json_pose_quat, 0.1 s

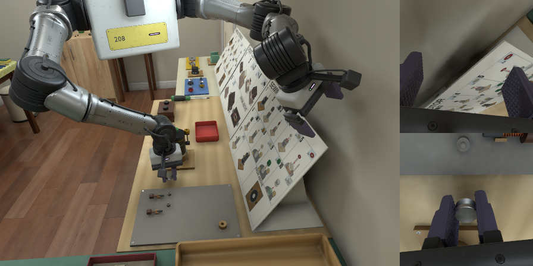R 413 -31 835, 0 1 -100, -18 -98 -1, 23. L 701 254 1131, 11 60 -79, 21 -79 -57, 94. Base. Camera 1088 -167 1415, -79 30 -53, 38 92 -5
{"right": {"position": [0.413, -0.031, 0.835], "rotation": [0.004, -0.996, 0.088, 0.000], "gripper": 0.023}, "left": {"position": [0.701, 0.254, 1.131], "rotation": [0.312, -0.942, -0.085, -0.088], "gripper": 0.094}, "base": [0.000, 0.000, 0.000]}

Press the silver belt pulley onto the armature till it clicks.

{"right": {"position": [0.406, -0.025, 0.881], "rotation": [0.005, -0.996, 0.084, -0.004], "gripper": 0.000}, "left": {"position": [0.702, 0.254, 1.131]}}
